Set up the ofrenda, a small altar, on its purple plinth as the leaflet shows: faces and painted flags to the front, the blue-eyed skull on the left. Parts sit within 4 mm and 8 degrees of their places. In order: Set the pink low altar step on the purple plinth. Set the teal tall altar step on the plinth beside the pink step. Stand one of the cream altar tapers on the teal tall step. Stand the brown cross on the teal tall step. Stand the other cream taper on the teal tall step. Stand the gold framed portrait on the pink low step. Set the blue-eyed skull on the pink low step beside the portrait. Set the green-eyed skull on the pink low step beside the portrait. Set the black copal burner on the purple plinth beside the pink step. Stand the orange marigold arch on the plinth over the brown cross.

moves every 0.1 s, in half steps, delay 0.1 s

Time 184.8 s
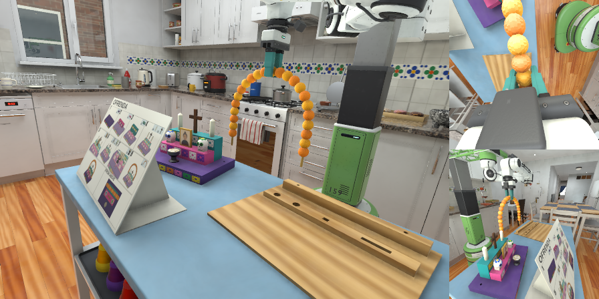C517 R535501458499600498569502572030e584452393

R423504584502492499500e375500550
R422502582502494501500e386498559
R422500582501494502500e396496563
R423504584500494500500e398498572
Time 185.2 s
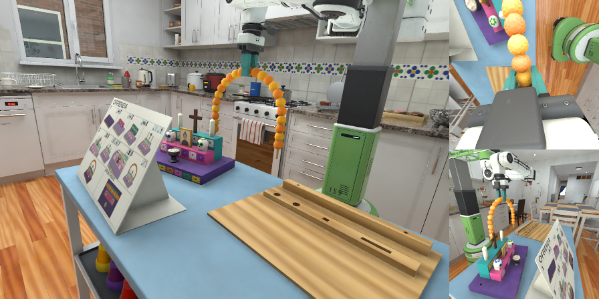C517 R517501476500600499565501576030e556451404

R423504584502494499500e408500578
R422500582502492499500e419498577
R422502582501492502500e425496583
R421506578501494502500e433500583
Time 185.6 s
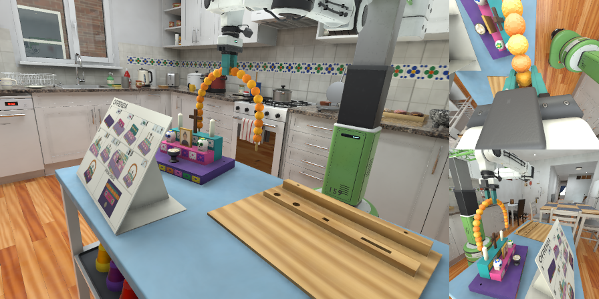C517 R500502493501600500561500579030e535450419

R412502554502494501500e450498569
R406506522502494501500e467500550
R416510477501494502500
R436522446501494502500
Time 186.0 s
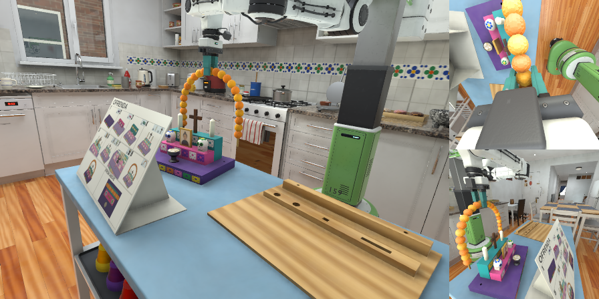C517 R484503504501600500557499582030e524450434

R457536446
R476548468
R492542486498500501500
R498528494
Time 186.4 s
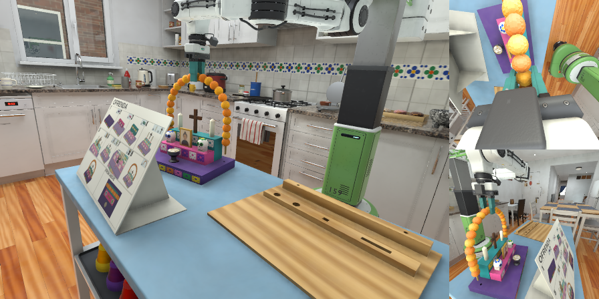C517 R471511496500600501555499584030e525455433

R500512500
hold
hold
hold
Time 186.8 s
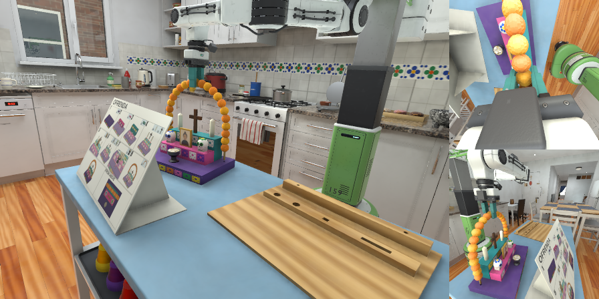C517 R471515495500600500555500584030e525457433

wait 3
R500502500
R500504500
R500508500e501496498
R500510500
R502510499
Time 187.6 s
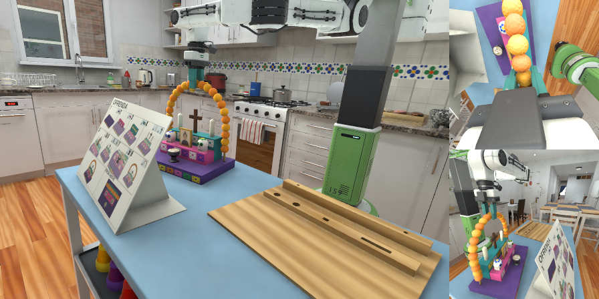C517 R471516495500600500555500584030e525457432

R501510502
R500508500
R500508500
R500510500
